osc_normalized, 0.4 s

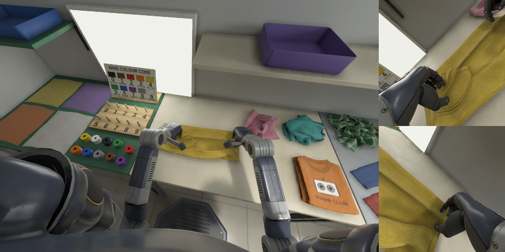R 488 -147 786, 12 2 -99, 98 16 12, 16, tips 15 25 124, 15 69 125, 6 43 74, -10 40 66, -21 39 60. L 439 148 790, 7 -2 -100, -97 21 -8, 28, tips 15 -25 125, 21 -68 125, 4 -68 125, -13 -69 122, -28 -71 110. Base. Head 11 55. Camera 103 14 1411, 56 11 -82, 20 -98 0

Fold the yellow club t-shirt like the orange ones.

[-0.018, -0.004, -0.002, -0.021, 0.121, 0.005, 0.53, -0.001, -0.021, 0.000, 0.001, 0.013, 0.000, 0.000, 0.000, 0.000, 0.000, 0.000, 0.000, 0.000, 0.000, 0.000, -0.029, 0.001, -0.003, 0.020, 0.073, 0.001, 0.27, -0.001, 0.022, 0.000, 0.000, -0.014, 0.000, 0.000, -0.015, 0.000, 0.000, -0.015, 0.000, -0.002, -0.019, 0.000, 0.000, 0.000, 0.000, 0.000, 0.000]
